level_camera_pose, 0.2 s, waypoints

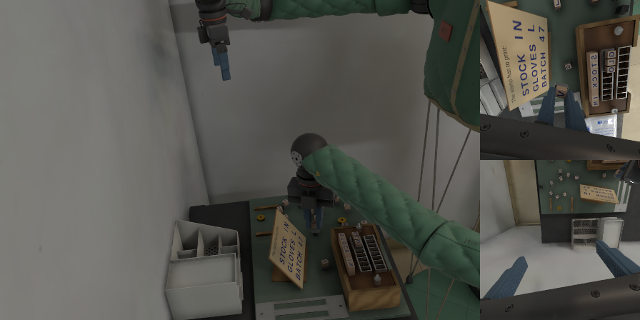R -106 433 1212, 0 100 0, 22 0 -98, 110. L 84 777 960, -1 100 0, 93 1 -37, 15. Camera 961, -7 51 86, 99 13 0
R474608553500600500522500402110 L521694490499600500593501463015

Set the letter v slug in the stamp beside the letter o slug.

R473608553 L536698488500600500599500486010
